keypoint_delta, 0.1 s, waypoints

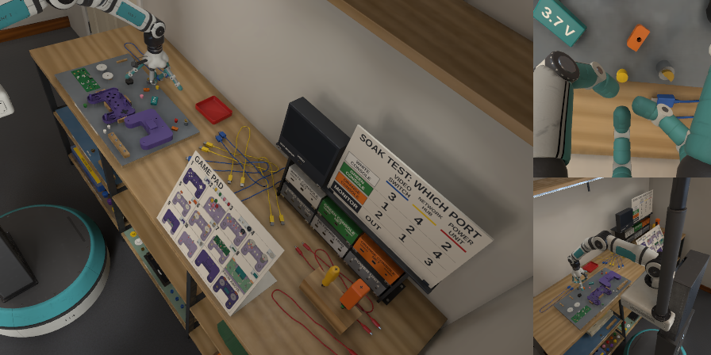R -286 1115 1353, 0 100 0, 14 0 99, 20, tips 0 -18 132, 113 -37 129, 11 15 133, -11 14 133, -113 -37 129. Base. Camera 1983, 13 78 62, 99 -17 0

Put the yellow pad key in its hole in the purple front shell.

R500532501500499504499499495t500500500i500500500m500500500r500500500l500500500 B500500500
